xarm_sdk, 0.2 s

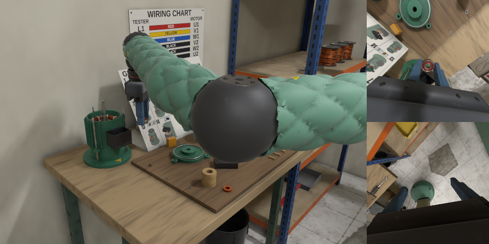R 686 -276 1133, 0 0 -100, 0 -100 0, 110. L 533 833 963, 0 -1 -100, -88 48 0, 30. Base. Camera -301 958 1296, 89 -27 -38, -29 -96 0
right.set_servo_cartesian([686.2, -276.2, 1133.1, 179.9, 0.1, 0.0])
right.set_gripper_position(850)
left.set_servo_cartesian([533.4, 832.9, 963.5, -179.8, -0.6, -118.7])
left.set_gripper_position(231)
base.move(0.0, 0.0, 0.0)

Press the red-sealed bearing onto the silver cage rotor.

right.set_servo_cartesian([685.9, -276.3, 1133.2, 179.9, 0.2, 0.0])
left.set_servo_cartesian([564.8, 867.8, 996.3, -179.9, -0.2, -118.7])
left.set_gripper_position(0)
